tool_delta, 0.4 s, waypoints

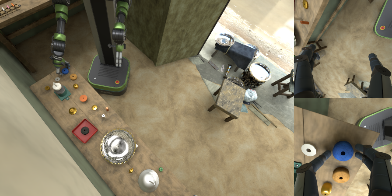R -569 1203 746, 0 100 0, 41 0 91, 59, tips 0 -38 145, 12 38 146, -12 38 147. L -115 1068 776, -2 90 -43, 4 43 90, 126, tips 0 75 145, 12 -74 147, -12 -74 147. Base. Camera 1226, 8 91 40, 100 -9 0

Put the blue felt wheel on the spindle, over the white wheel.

R500499503500500500492t500505500i500496500m500496500 L500500500 B500500500
